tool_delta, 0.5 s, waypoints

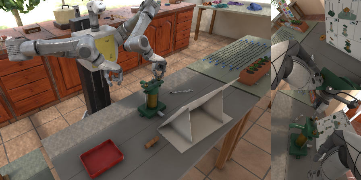R -120 501 788, 0 100 1, 98 0 18, 12, tips 15 31 135, 17 71 136, 7 47 80, -11 43 71. L 120 537 911, 0 100 0, -96 0 -29, 1, tips 17 -39 134, 18 -63 135, 7 -49 68, -11 -47 60. Base. Camera 765, -2 57 82, 100 3 0

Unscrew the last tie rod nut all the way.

R500500500500500500499t500500500i500500500m500500500r500500500 L499499501500500500499t501490497i502510497m500500500r500500500 B500500500
